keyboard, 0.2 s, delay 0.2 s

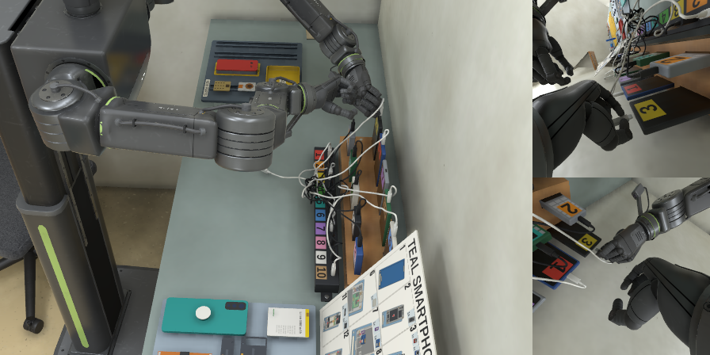R 204 853 1057, 93 22 -29, 29 2 96, 9, tips 14 24 90, 15 55 91, 5 36 63, -8 34 56, -18 33 50. L 271 934 1142, 79 50 -37, 37 9 92, 1, tips 15 -28 91, 15 -47 93, 5 -37 53, -8 -37 48, -19 -35 43. Base. Camera 1109, 0 71 71, 100 0 0

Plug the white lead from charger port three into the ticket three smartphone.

R> x1 L> f2 w1 e1 x1
